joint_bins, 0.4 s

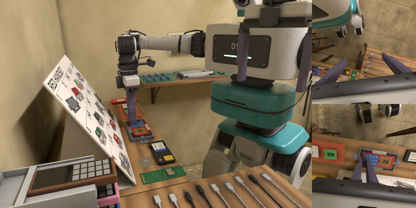R joints 96 54 -91 112 -85 92 -99, 421 -233 31, 0 0 -100, 39 92 0, 14. L joints 133 48 -91 121 131 -101 77, 293 179 219, 0 0 -100, 0 100 0, 128. Torso joints 284. Base. Camera 819 423 358, -58 -74 -34, -78 62 -4

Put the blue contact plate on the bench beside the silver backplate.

128 128 128 128 128 128 128 0 128 128 128 128 128 128 128 255 128 128 128 128
